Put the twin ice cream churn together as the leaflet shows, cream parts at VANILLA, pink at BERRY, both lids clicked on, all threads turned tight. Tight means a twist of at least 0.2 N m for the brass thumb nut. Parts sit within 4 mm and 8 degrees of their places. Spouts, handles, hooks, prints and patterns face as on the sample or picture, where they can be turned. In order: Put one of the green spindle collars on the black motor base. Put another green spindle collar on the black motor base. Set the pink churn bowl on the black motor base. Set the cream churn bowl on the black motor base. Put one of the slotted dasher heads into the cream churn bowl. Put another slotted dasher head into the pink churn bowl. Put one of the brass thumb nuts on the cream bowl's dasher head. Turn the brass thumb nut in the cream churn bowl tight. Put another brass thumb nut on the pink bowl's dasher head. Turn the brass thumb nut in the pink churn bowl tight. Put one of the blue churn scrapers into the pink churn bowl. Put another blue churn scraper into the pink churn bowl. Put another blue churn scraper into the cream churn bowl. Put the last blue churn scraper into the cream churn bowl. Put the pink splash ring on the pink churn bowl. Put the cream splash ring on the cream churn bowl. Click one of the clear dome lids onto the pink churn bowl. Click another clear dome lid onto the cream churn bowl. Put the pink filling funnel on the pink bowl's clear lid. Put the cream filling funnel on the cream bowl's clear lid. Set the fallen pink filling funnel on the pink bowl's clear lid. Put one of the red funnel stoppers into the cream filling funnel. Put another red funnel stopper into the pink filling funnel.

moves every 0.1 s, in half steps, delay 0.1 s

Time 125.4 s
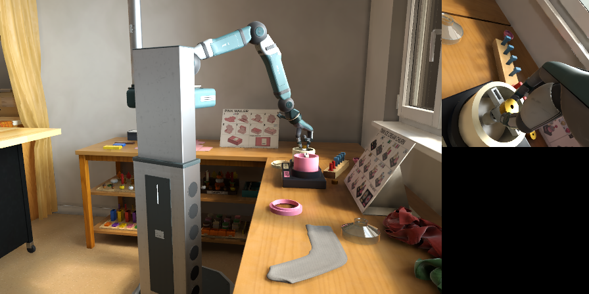C511 R605579672500600500597500526009t515530624i515564625m507543571e541447650

Rm500500497
Rm500500497
Rm500500497
hold
Rm500500497
hold
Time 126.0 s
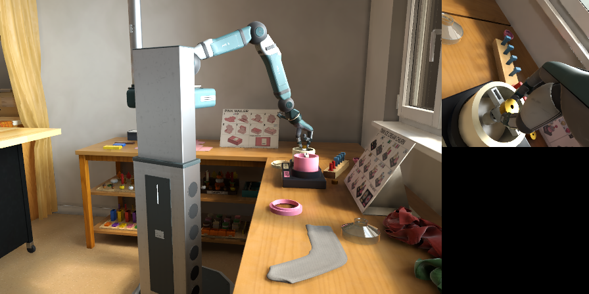C511 R605579672500600500597500526009t515530624i516564625m507544566e541447650

Rm500500497
hold
hold
Rm500501499
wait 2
Rt501507498i501493498m500499502
Rt500496500i500504500m500499503
Rt498495500i501505500m500499503
